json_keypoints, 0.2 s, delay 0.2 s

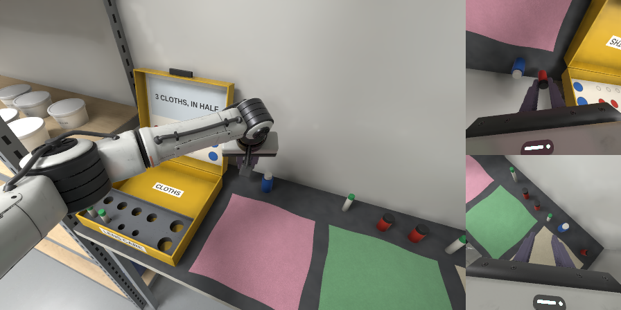R 345 -525 155, 40 12 -91, 28 -96 0, 44. L 639 -10 91, 46 2 -89, -5 100 0, 24. Base. Head 3 41. Camera 154 4 551, 75 4 -66, 5 -100 0
{"right": {"points": [296.4, -539.0, 264.3, 335.8, -494.1, 155.4, 353.6, -555.5, 155.3]}, "left": {"points": [584.3, -12.6, 197.6, 637.9, 11.9, 90.8, 640.0, -32.1, 90.8]}, "base": [0.0, 0.0, 0.000], "head": [0.051, 0.720]}

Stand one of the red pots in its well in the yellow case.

{"right": {"points": [296.4, -538.9, 264.3, 335.7, -494.1, 155.4, 353.5, -555.5, 155.3]}, "left": {"points": [560.0, 38.2, 238.2, 608.8, 69.5, 131.2, 617.5, 30.0, 131.3]}, "head": [0.050, 0.720]}
